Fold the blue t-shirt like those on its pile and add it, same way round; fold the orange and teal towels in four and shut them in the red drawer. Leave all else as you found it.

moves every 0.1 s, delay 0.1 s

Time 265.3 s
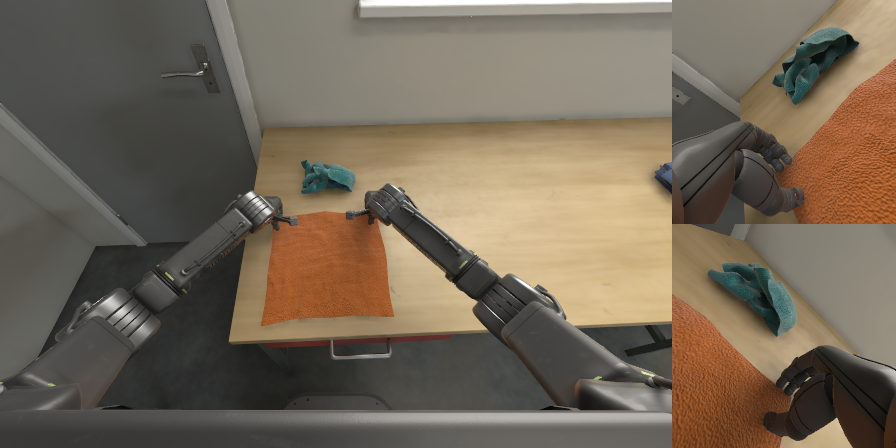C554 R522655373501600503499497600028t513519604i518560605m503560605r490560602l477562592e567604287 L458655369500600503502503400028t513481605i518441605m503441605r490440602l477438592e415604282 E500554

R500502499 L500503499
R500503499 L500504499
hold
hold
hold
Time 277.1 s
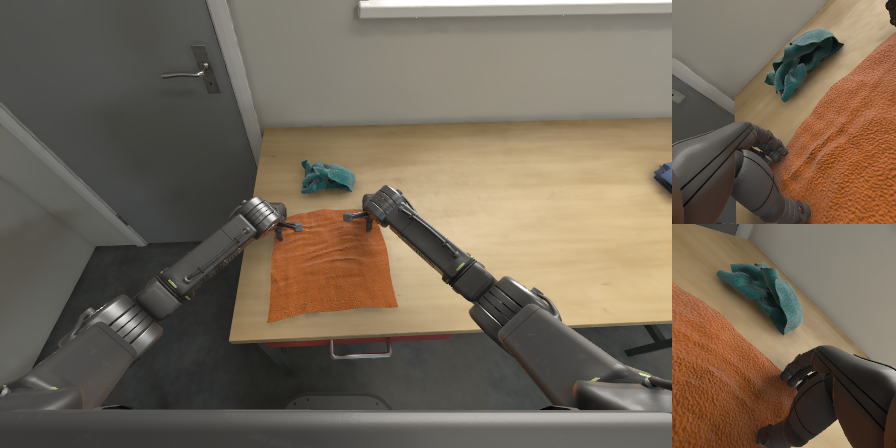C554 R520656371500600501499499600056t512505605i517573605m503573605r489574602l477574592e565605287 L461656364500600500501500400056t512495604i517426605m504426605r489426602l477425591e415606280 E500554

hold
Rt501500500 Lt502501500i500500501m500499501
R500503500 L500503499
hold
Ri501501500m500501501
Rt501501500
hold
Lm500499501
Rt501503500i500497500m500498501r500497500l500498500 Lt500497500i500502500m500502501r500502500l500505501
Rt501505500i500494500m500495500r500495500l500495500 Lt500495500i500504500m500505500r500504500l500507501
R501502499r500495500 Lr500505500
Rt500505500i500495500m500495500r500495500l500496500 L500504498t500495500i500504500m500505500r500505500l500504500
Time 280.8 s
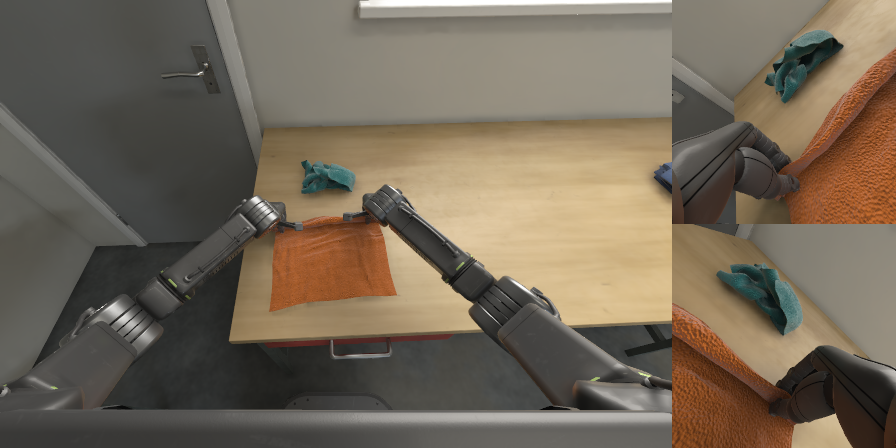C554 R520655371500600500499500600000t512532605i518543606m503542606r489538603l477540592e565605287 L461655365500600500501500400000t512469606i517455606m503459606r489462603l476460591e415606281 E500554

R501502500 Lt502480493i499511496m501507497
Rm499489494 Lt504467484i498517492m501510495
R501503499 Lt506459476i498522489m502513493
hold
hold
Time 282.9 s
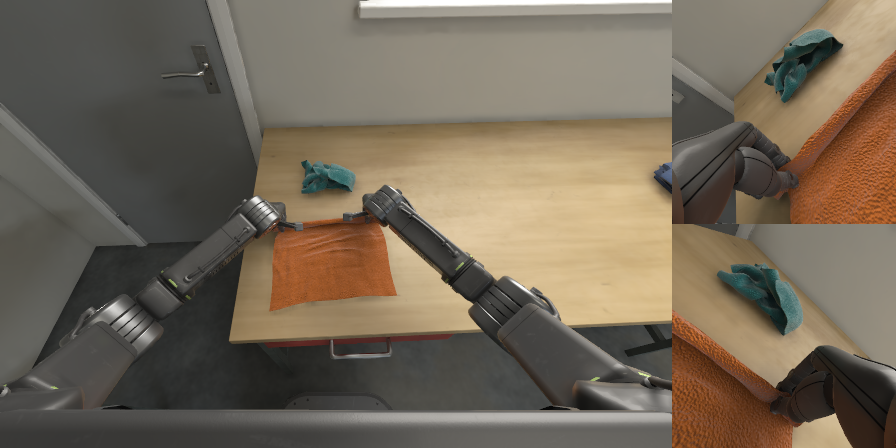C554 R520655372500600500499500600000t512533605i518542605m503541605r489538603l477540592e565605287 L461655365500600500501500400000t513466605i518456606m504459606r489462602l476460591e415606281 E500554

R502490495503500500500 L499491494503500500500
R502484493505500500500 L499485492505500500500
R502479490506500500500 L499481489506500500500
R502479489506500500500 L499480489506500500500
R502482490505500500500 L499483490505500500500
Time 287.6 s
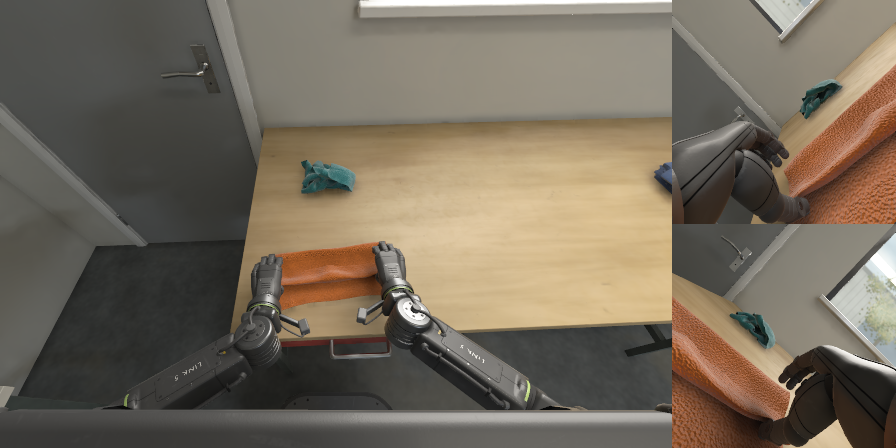C554 R523651334496586552494448585047t513509605i518569606m504569605r489567603l476570592e584615243 L464650326496586551506551414047t513491605i518431605m503432605r489431602l476430592e404612241 E500554

R500497499494500499500 L500498499494500499500
R500498499494500499500r500501500 L500498499494500499500
R500498498494500499500 L500497499494500499500
R500497499494500500500 L501497499494500500500
R500497499494500500500 L501497499494500500500
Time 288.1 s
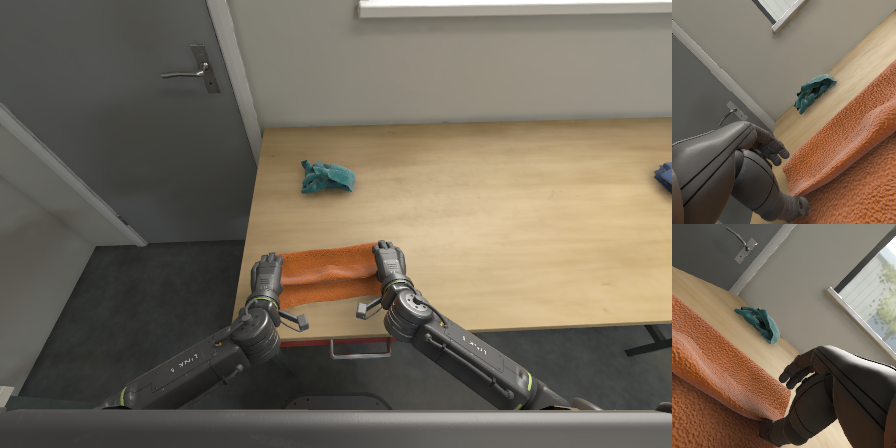C554 R523650333497590544494456589046t513510605i517569605m504569605r489569602l477570592e585615245 L464650326497590544506544410046t513490605i518431606m503431605r489431602l477430592e404612243 E500554

R500497499494500500500e504497510 L501498499494500500500
R500498499494500499500 L500498499494500500500
R500498499495500499500 L500498499495500500500
R500498499496500499500 L500498499496500500500
R500498499497500500500
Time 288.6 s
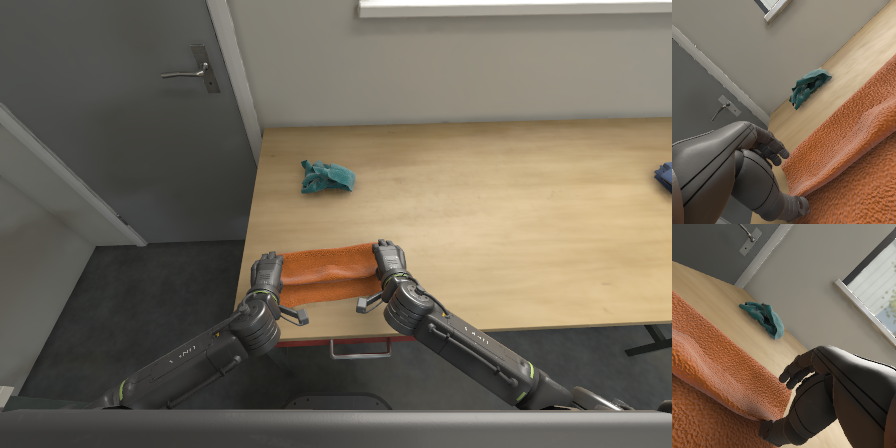C554 R523649333498593537494463593046t513510605i517569605m504569605r489569602l477570592e586614249 L464649326497593536506536407046t513490605i518431606m503431605r489431602l477430592e403612245 E500554

hold
R500499499
hold
hold
hold
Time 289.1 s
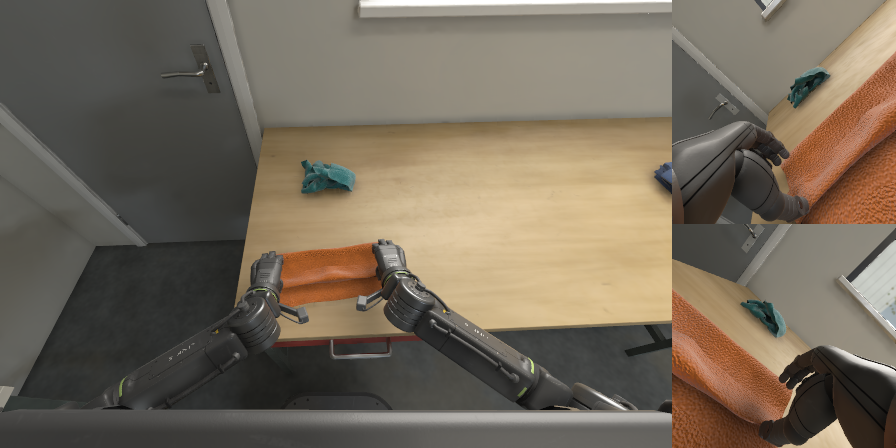C554 R523649333498594534493466594046t513510605i517569605m504569605r489569602l477570592e586614250 L464649326497594534506534406046t513490605i518431606m503431605r489431602l477430592e403612246 E500554

hold
R498498501497499499500 L502498501497501499500
R496496503494497499500 L505496504493502499500
R492494505489495498500 L509494507489504499500
R490494507486493498500 L512493509485506500500
R489494508483492498500 L514493510483507500500
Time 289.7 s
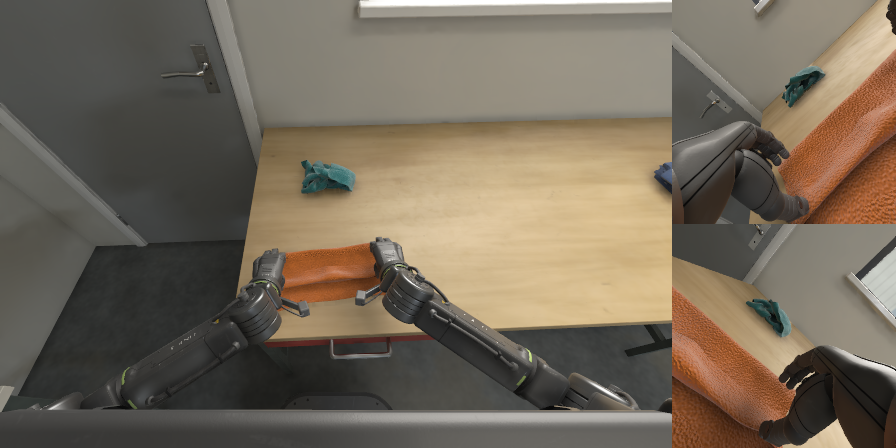C554 R522648334498596527490473596046t513510605i517569605m504569605r489569602l477570592e586613253 L466648327499596527504527404046t513490605i518431606m503431605r489431602l477430592e404612248 E500554

R490494507482492497500 L512494510482507500500
R492495507482492497500 L510495509481507499500
R494497506481493497500 L507497507481507499500
R496501507481495497500 L504501507481505499500e504492531
R497505507480497497500 L503505507480503500500e497482541
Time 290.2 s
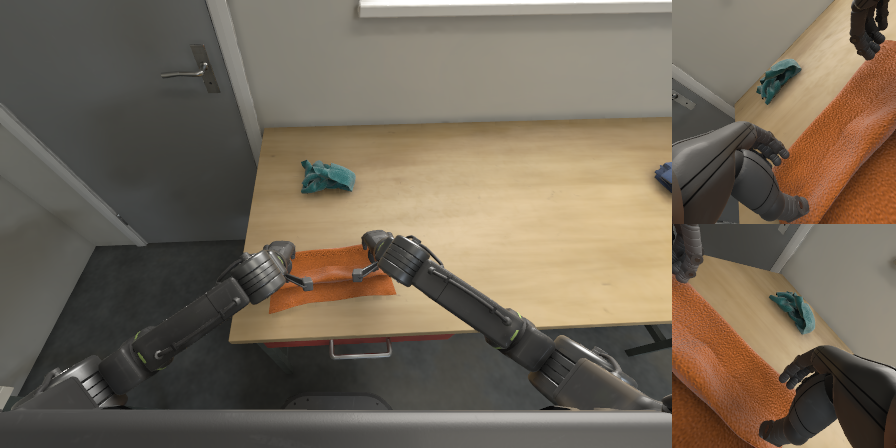C554 R518647336500600502480498598046t513510605i517569605m504569605r489569602l477570592e584611265 L470647330500600502494502400046t513490605i518431606m503431605r489431602l477430592e407611260 E500554

R498509506480498496500e489489531 L501509507480501501500e493473548
R499510505481499496500e491486533 L500510505480500501500e492470548
R500509499484500496500e498484529 L499509499483500501500e492472539
R501506493488500497500e503485522 L499506493487500501500e492476528
R502503485492500498500e508487513 L500503485491500501500e492482517
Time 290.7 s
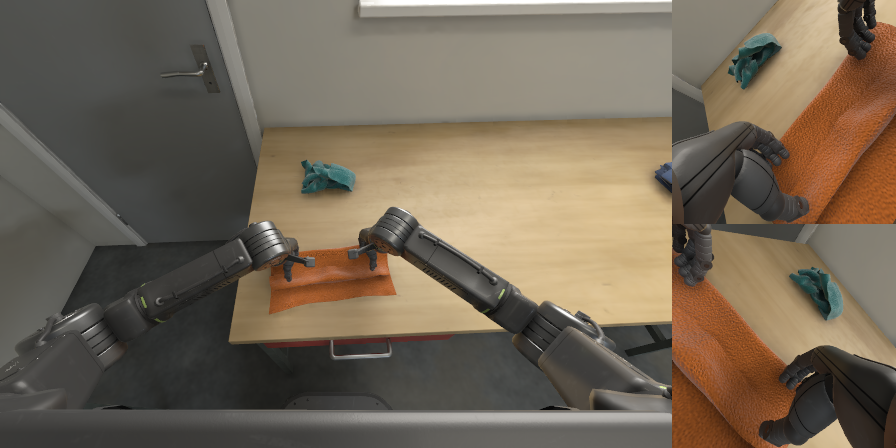C554 R518651337505597477478524595046t513510605i517569605m504569605r489569602l477570592e580606276 L471651330499597476493476403046t513490605i518431606m503431605r489431602l477430592e405602276 E500554

R502501480495500499500e511489506 L501501480e492486509
R502500477497500499500e513490503 L501500477496500500500e491489505
R502500476e514491501 L502500476e491490503
R502500476498500500500e514492500 L502500476e492490503
R503499476e513492498 L502500476e492491502
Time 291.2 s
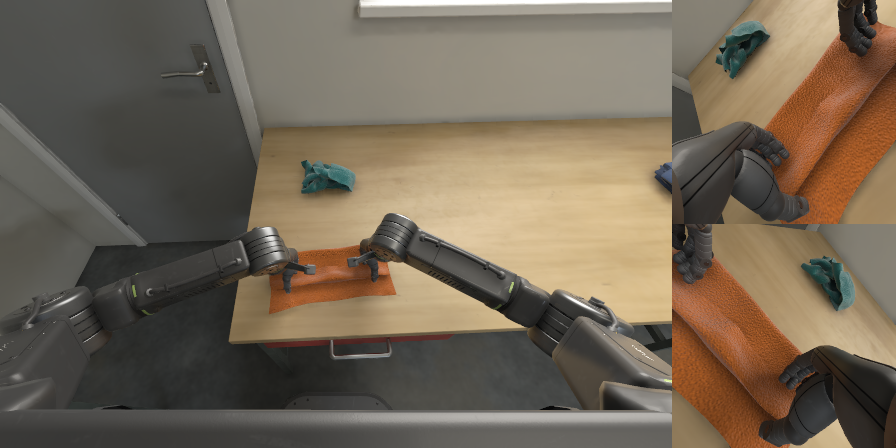C554 R518651329507595471478530593046t513510605i517569605m504569605r489569602l477570592e584602280 L471651323498595469493469405046t513490605i518431606m503431605r489431602l477430592e402597280 E500554

R502499475e512493497 L502499476e493491502
R502499475e512494497 L502499476e493491503
R502499475e511494498 L502499475e494491504
R502500476e511493499 L502499475e495490505
R502500476499500500500e510492500 L502499476499500500500e496489507
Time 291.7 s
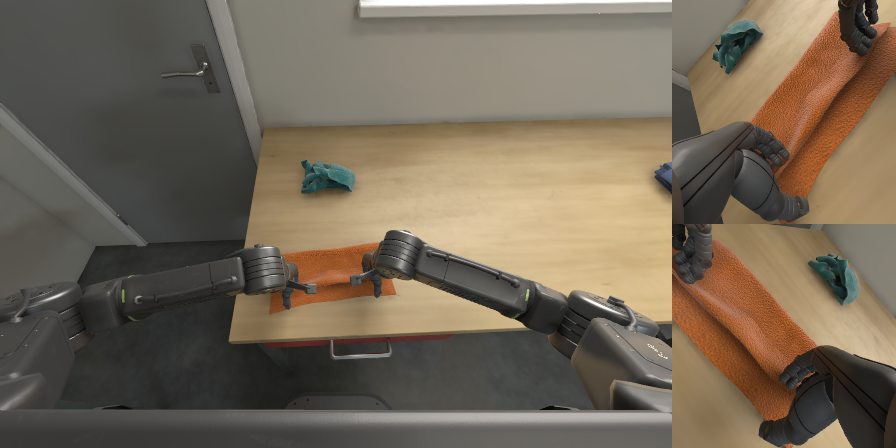C554 R519651320507595470478531593046t513510605i517569605m504569605r489569602l477570592e590599278 L472651314498595469493469405046t513490605i518431606m503431605r489431602l477430592e399593281 E500554

R502499476498500499500e509490502 L501499476498500500500e497488508
R502499476e509489504 L502499476e498488510
R502498476498500499500e508487506 L502498476497500500500e499487511
R502495478498500500500e508484509 L502495478e500484515
R501491480498500500500e508481513 L502491480e501480518
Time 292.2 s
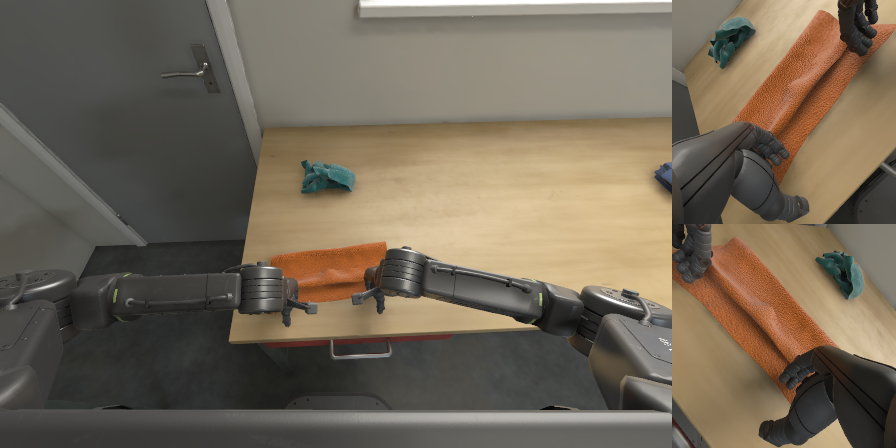C554 R520651310508595469479532592046t513510605i517569605m504569605r489569602l477570592e594595279 L472651304498594467493467406046t513490605i518431606m503431605r489431602l477430592e397588284 E500554

R501485485e507476517 L501485485e501476520
R501482489e505474520 L500481489e502474521
R501482493e504476518 L500482493499500500500e502476518
R501485496e502480514 L500485496e502480514
R501490497e501487509 L500490497
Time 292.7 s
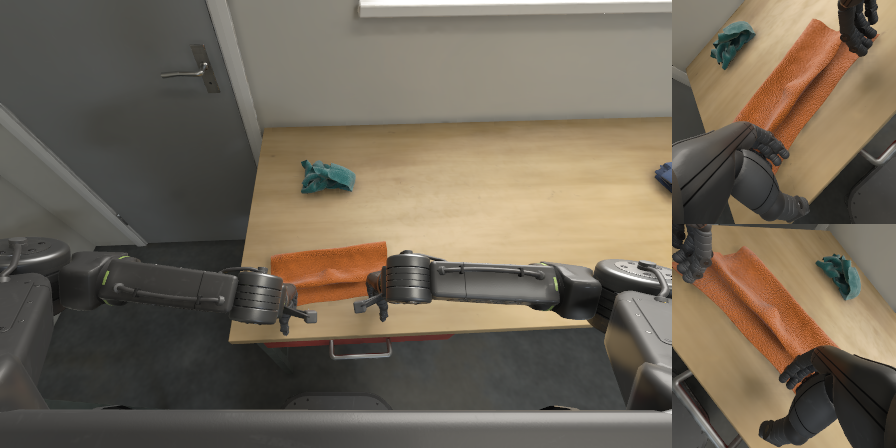C554 R520645305507594467479533592046t513510605i517569605m504569605r489569602l477570592e596587285 L472645299498594466493466406046t513490605i518431606m503431605r489431602l477430592e397579291 E500554

hold
hold
hold
R500499500
hold
R499499503t500506500i500494500m499495500r500494500l500494500 L499500503501499501500t500493500i500505500m500506500r500506500l500504500e501497503
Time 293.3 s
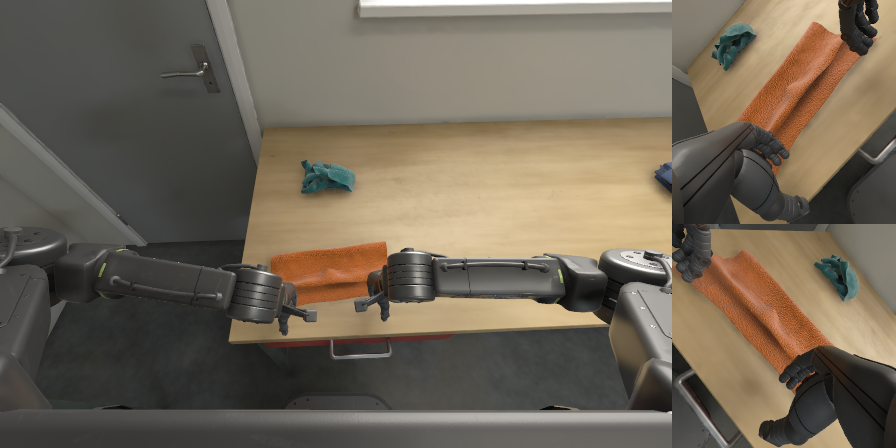C554 R520644305508594467479534592046t513510605i517569605m504569605r489569602l477570592e597583287 L472643299498594466493466406046t513490605i518431606m503431605r489431602l477430592e397576293 E500554

R499499508502500500500t500511500i500489500m499489500r500489500l500488500e498493507 L498500509503498501500t500487500i500511500m500511500r500511500l500510500e502491507
R498500517505501501500t500512500i500488500m500488500r500488500l500488500e496486513 L497500517505496501500t500487500i500512500m500512500r500512500l500510500e504485511
R497501527508501502500t500511500i500489500m500488500r500489500e495482516 L495501526508495500500i500509500m500509500e505479514
R496502534511501502500t501508498i500496499m500498499r500494500l501496500e495486513 L494502532511493500500t501490498i500506499m500503499r500506500l500507500e505478516
R497502536512501503500t500501500i500499500m500499500r500498500e495493509 L493503535512492500500t500499500i500503500m500502500r500502500l500501500e506483512
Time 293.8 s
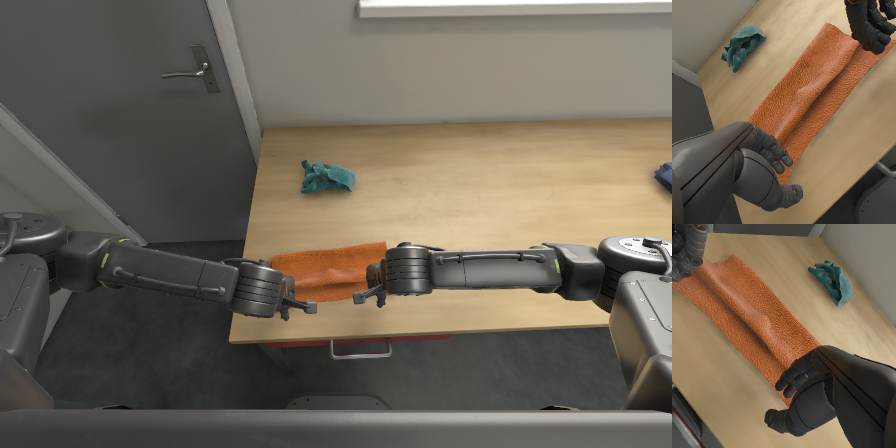C554 R520644311506596472479529594019t513523605i517555605m503555605r489555603l476558592e596580290 L471644305499596471497471404020t513477605i518444606m503444605r489444602l477440592e398573296 E500554

R497503536513501503500t500500499i500499500m500499500r500499500l500498500 L493504535513492501500t500497499i500504499m500502500r500503500l500504500e506492508
R497504535513501503500t501513496i500492498m500494499 L494506534513493501500t501485494i500510497m500506498e505500504
R497507535513501503500t500501500i500499500m500498500l500499500 L495508533514495501500t500499500i500501500m500501500e505504502
R498511535513501503500t500506498i500497499m500498499 L496512532514498501500t501491497i500505499m500502499
R498513532513500503500t501514495i500492498m500496499e495514495 L497513529513499501500t499508503i500496502m500499501
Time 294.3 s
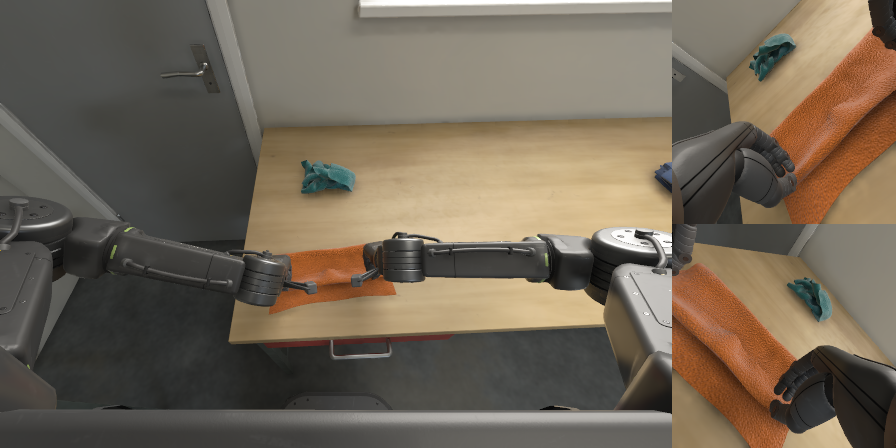C554 R518646326503599489480512597009t513530603i518551604m503552605r489554603l477555592e594579293 L469646320500599488506488401005t513467602i518451604m503448604r489447602l477445592e400570299 E500554

R499514526512500503500t500499500i500501500m501500500 L498513523511500501500i500497501
R500511517509500502500t500505499i500497500m500498500 L499510516509500500500
Rt499489504i500505502m500503501
L499502503503500500500
Ri500504501m500502501 Lt500501500
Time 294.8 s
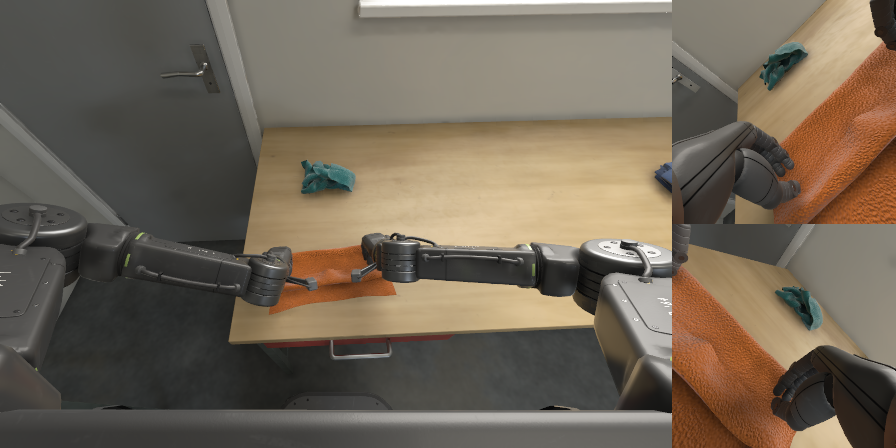C554 R518651335500600501480499598006t513532603i518550605m503551605r489553603l477555592e592583291 L469651328500600501507501400013t512473604i518448605m503447605r489447602l477445592e402573299 E500554

L500500499
hold
Rt500499500
hold
R500501499 L500501499
R500505499502500500500 L500504499501500500500
R499508500503500501500 L500507499502500500500
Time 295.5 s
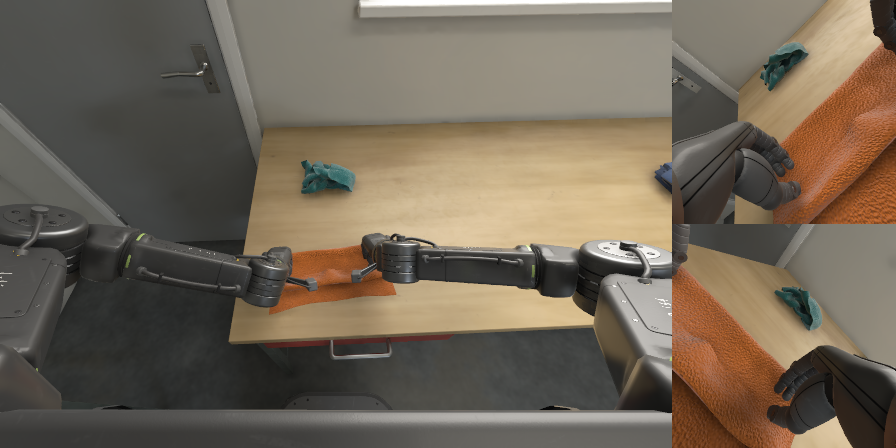C554 R518651336500600502480498598014t513526604i518553605m503553605r489553603l477555592e592584291 L468651328500600502507502400014t512474604i518448605m503447605r489447602l477445592e402573299 E500554

R500510500503500501500 L500509499
R500508499503500501500 L500508499502500500500
hold
R500502499
hold
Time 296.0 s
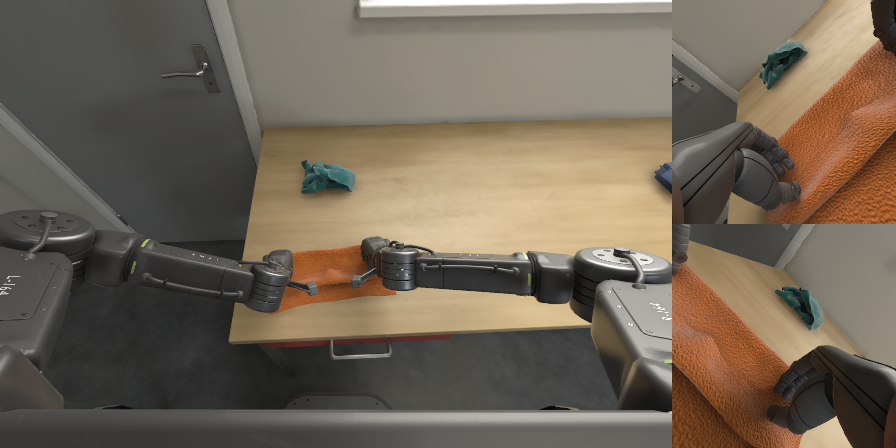C554 R518654336499600505480495598014t513526604i518553605m503553605r489553603l477555592e592586290 L468654328500600504507504400014t512474604i518448605m503447605r489447602l477445592e403575298 E500554

L500500499
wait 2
R500500499 L500500499
R500501499 L500501499
L500502499
R500501499 L500502499
R500501499 L500502500
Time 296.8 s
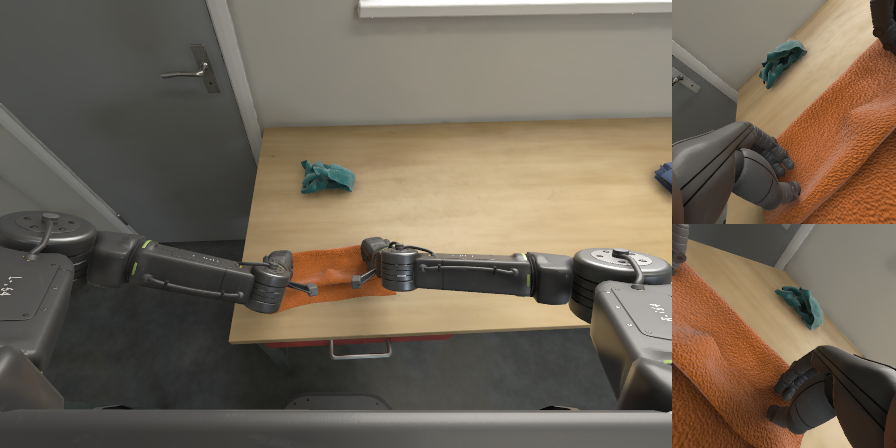C554 R518655336499600505480495598014t513526604i518553605m503553605r489553603l477555592e592586289 L468655328500600504507504400014t512474604i518448605m503447605r489447602l477445592e403576298 E500554

L500502500
L500503500
hold
Lt501500500
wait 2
Lt502500501
R500501500
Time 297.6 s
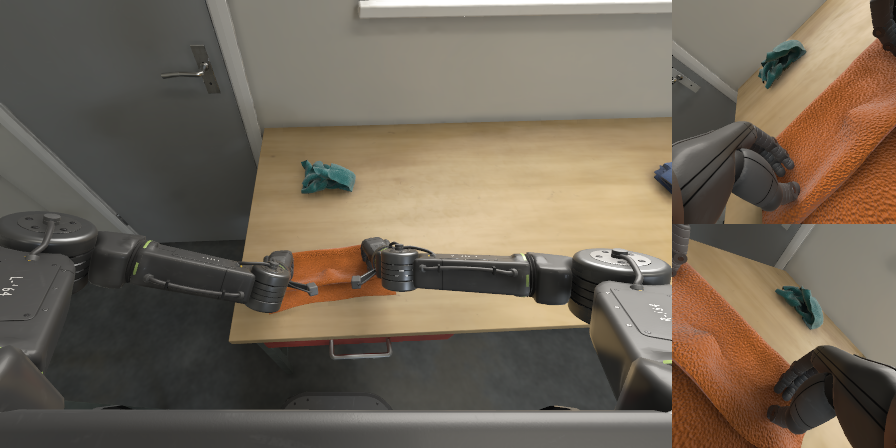C554 R518655336499600505480495598014t513526604i518553605m503553605r489553603l477555592e592587290 L469655329500600504507504400014t512474604i518448605m503447605r489447602l477445592e404576299 E500554

L499501499
Rt500499501
hold
R500500499 Lt502501500
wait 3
Rt501497500i500502500m500502500r500501500l500502500 Lt502504500i500497500m500497500r500497500l500497500
R500501498t501490500i500507500m500507500r500507500l500507500 L500501498t502511500i500492500m500492500r500491500l500492500
R501501496t501482499i500513500m500513500r500509500l500511500 L501501497t502518500i500486500m500487500r500490500l500487500
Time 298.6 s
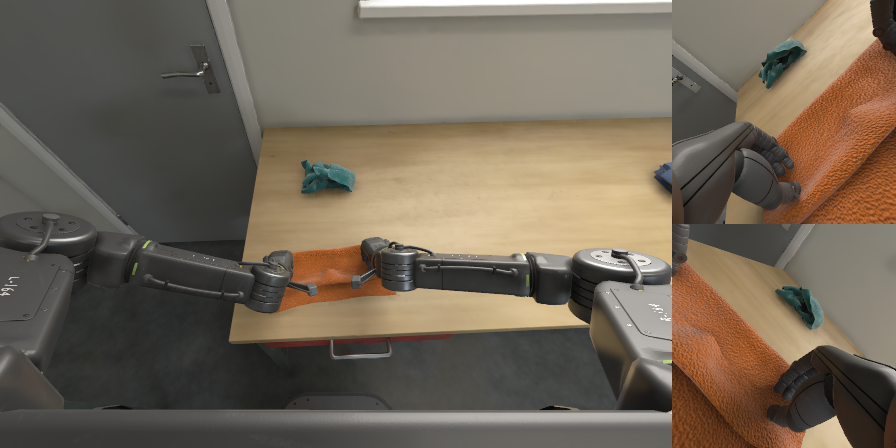C554 R518655336499600505480495598015t513526605i518554605m503554605r489554603l477556592e592586290 L468655328500600504507504400016t513474604i518446605m503446605r489446602l477444592e403576298 E500554

R501501495t501476498i500516500m500514500r500513500l500514500 L501501495t502524499i500485500m500485500r500488500l500487500
R501500494499500500500t500477498m500511500r500510500 L501501494t501523499r500489500
R501501494t500482498r500508500 L500502493t500518498l500494499
R502501494m500503500l500503500 L500501494
R502501494499500499500t500497501i500499500m500499500r500501500l500501500 L500501494500500500500t499504500i500501500m500501500r500501500l500500499
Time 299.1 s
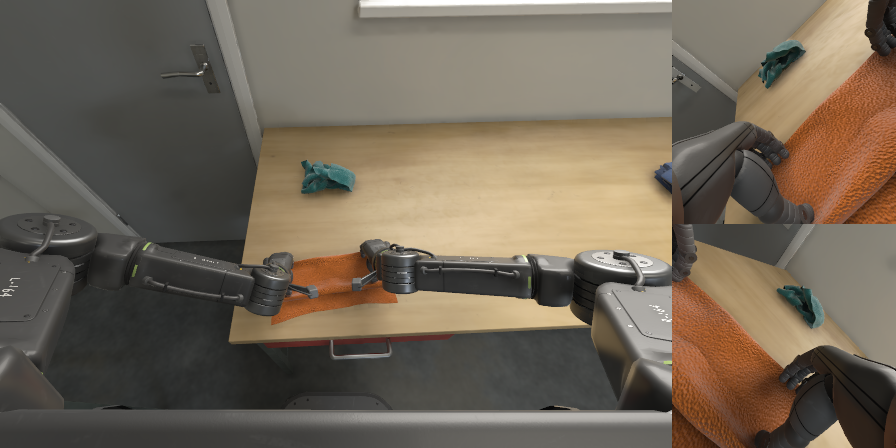C554 R518655334499600504480495598058t513499603i518570605m503570605r489569603l477571592e592587289 L469655327500600504507504400056t515499603i518431605m503430605r489430602l477428592e403576298 E500554

R502500494t500516502i500492500m500495500r500494500l500494500 L500501494t499486502i500507500m500504500r500507500l500507500
R501500494t501531499i500486498m500492498 L500501494t500470499i499514498m500507499
R501501494t502541493i499481496m500490497 L500502494t501460493i499518496m500510498
R501501495t502530493m500491498r500494499l500495500 L500502495500500500500t501471494i500513497m500509499r500505500l500505500
R500501496499500500500t500511497i500492499m500491500r500490499l500490500 L500501496t499512502i501490502m500497501r500497500l500497500
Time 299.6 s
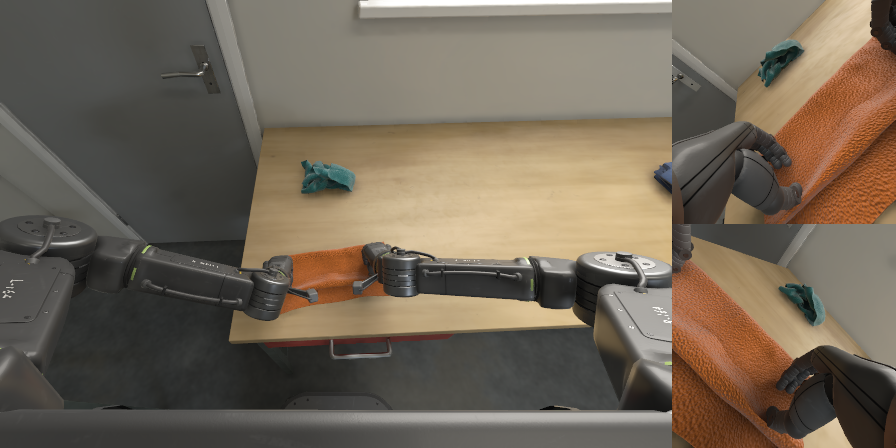C554 R519655333500600503480497598014t514531601i517553603m503561603r489564603l477566592e593587289 L469655325500600503507503400015t514470601i517446603m503438604r489436602l477434592e403577298 E500554

Rt498477505i501516503m500508502r500505500l500504500 L500499496t498527505i501481503m500490502r500492500l501494500
R500499497t498471506i501521503m500514502r500511500l500511500 Lm500488501
Rr500511500 Lt499520501
Rt499483501r500506500 Lt499514500m500498500l500497500
Rt499488500 Lt499512499
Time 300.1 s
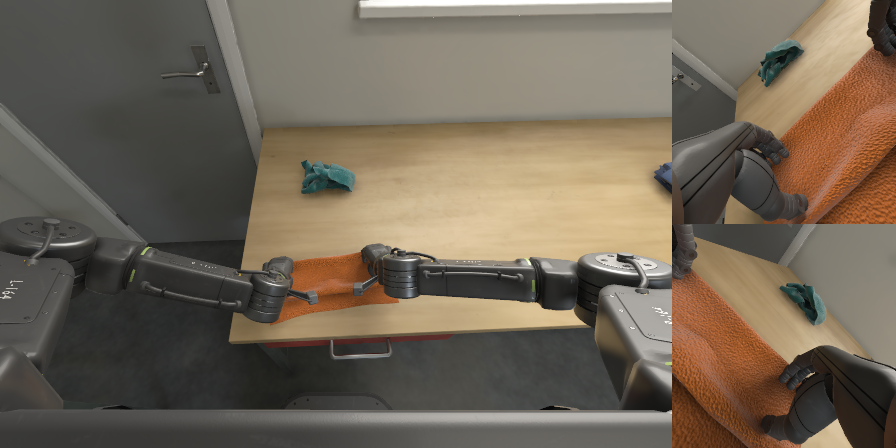C554 R519655331500600502480498598044t514513604i518569605m503570605r489569602l476572592e593587288 L469655324500600503507503400048t513490605i518430605m503428605r489429602l478429592e403577297 E500554

Rt499490499
Rt498493499
hold
Rt498497500 Lt498502500
Rt498498500 Lt498501501
Rt498499500 Lt498500501
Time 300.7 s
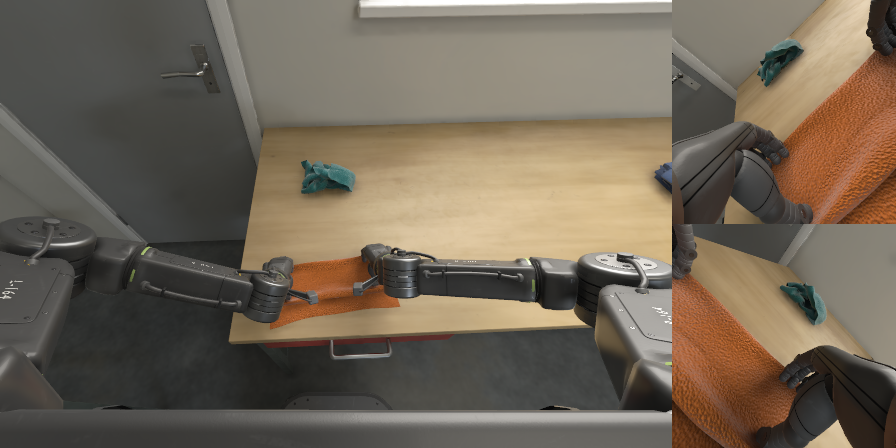C554 R519655331500600502480498598054t513504604i518570605m503571605r489571602l476573592e593587288 L469655324500600503507503400055t513497604i518429605m503429605r489429602l477427592e403577297 E500554

Rt498500500 L500502499499500500500t498499500
R500501500499499499500t498501500 L500502499497500500500t498499500
R500501500497499499500t498501501 L500501499496500500500t498498500
R500502500496500499500t498502501 L500501500496500500500
L499501500497500500500t497498500
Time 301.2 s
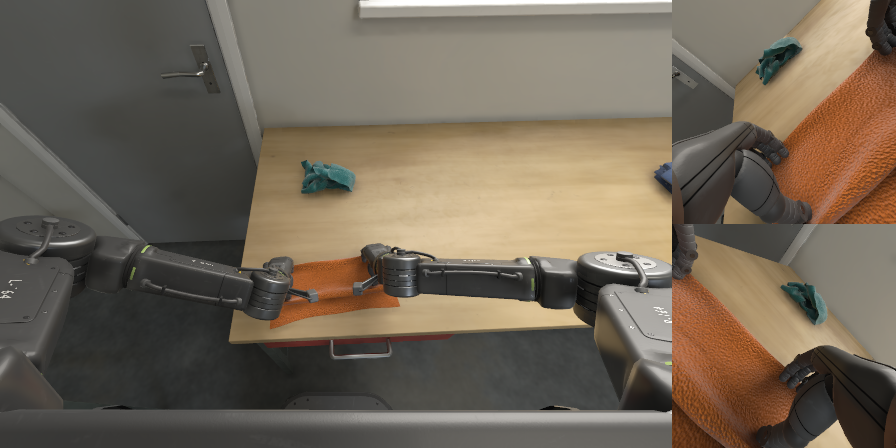C554 R519655332500600501479499598053t513505604i518570605m503571605r489571602l476573592e593586289 L469655324500600500507500400053t513495605i518429605m503429605r489429602l477427592e403577298 E500554

Rt498503500 Lt498498500
R501501499 Lt499498500
Rt498503500 L500502499t499498500
Lt500498500m500501500
Li499500500
Rt499502500i499500501
Lt501498500
R500501500m500499500
Rt500502499 Lm501501501
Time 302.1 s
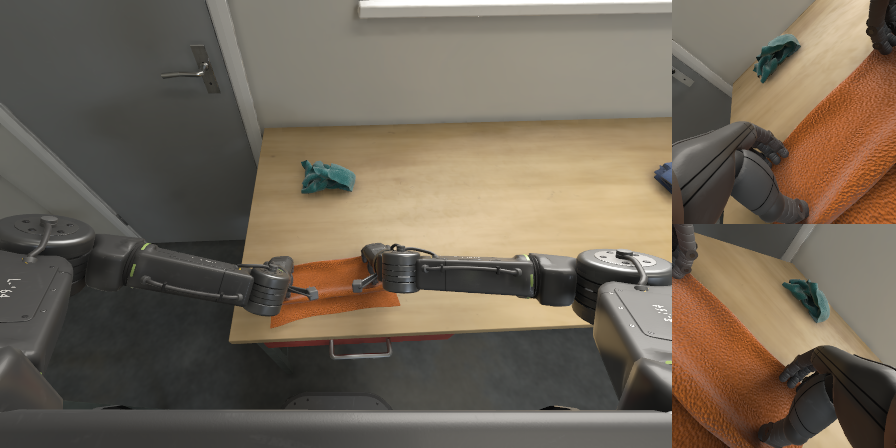C554 R519655332500600499480502598050t512508605i517570606m503571605r489571602l476573592e593586289 L469655324500600498507498400050t512492605i518429605m503429605r489429602l477427592e403577298 E500554

Ri500500499
hold
Rm500499501 Lt501499499
R501501499t500496500i500505500m500503501r500504500l501503499 Lt501504499i500495500m500496500r500495500l500499500
R501501497t500489500i500512500m500511501r500509500l501507498 L500501498t501512500i500488500m500489501r500490500l500494498
R501501496t501483500i500518500m500519500r500514500l500510496 L500501496t501517500i500484499m500481500r500485500l500490496
R501501496t501483499i500520497m500524499r500514500l500510495 L500502496t500515499i500481497m500477499r500485500l500489496
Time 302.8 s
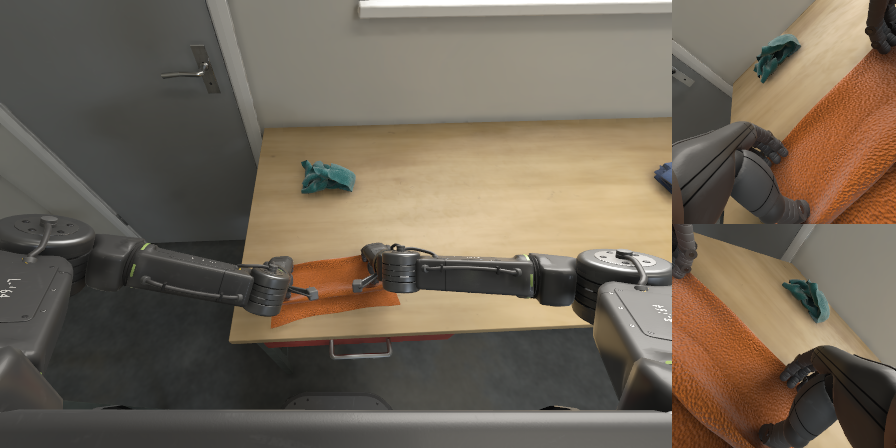C554 R519655332501600499480501598055t512506604i517574605m503573605r489575603l477576591e593586289 L469655324500600498507498400057t513495604i517426606m504426605r489425602l477425591e403577298 E500554

R501501496t501490499i500515496m500521498r500510499l500507496 L500502495i500485496m500480498l500492497
R501501496t500496499i500504499m500514497 L500502495i500495499m500486498
R501501495i500497501l499505497 L500501495500500500500i500502501l499497498
R501500494i500496502m500501499 L500500495t500501500i500504502m500499499
R501500494m500493502l499504498 L500500495m500503500
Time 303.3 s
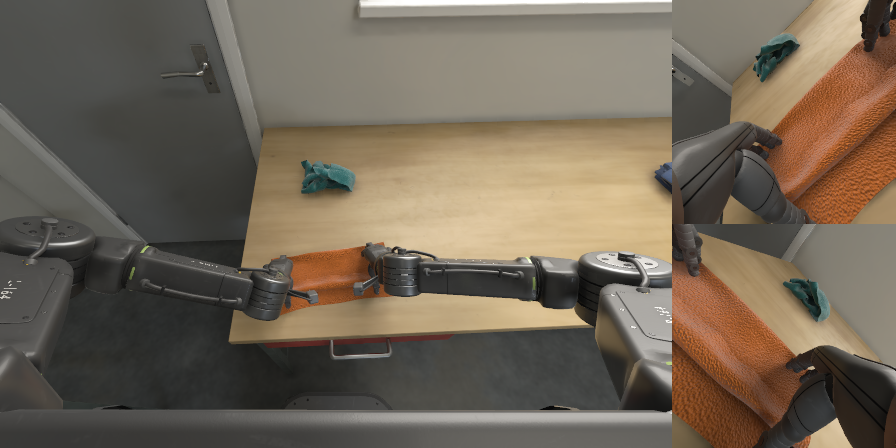C554 R519656330501600498480502598081t513489603i518592603m503600603r489590602l478584588e593586288 L469655322500600498507498400081t513510603i517408603m504400604r489410602l477415587e403577297 E500554

R501500495501500500500i500498501m500490502 L501501495m500505501
R501501495m500491502 L501501495i500502501m500507502
R501501495m500493501 L501502495m500508502
R501501495m500494501 L500502494500501500500i501502501m500509502
R501501495m500494501 L500502494i501502501m500509502
